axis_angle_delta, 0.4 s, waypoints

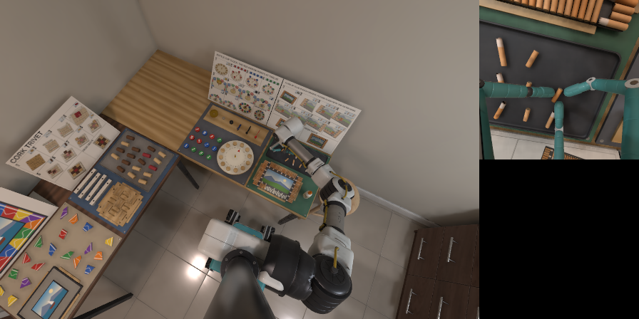R 602 -7 -17, 0 0 -100, 38 92 0, 18, tips 0 -15 167, 14 8 167, -14 8 167. Camera 29 17 1178, 33 15 -93, 39 -92 0

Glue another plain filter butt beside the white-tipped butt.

position: 0.0 0.0 0.0; gripper: 0.5; thumb: 0.0 0.5 0.0; index: -0.6 -0.4 0.0; middle: 0.6 -0.4 0.0
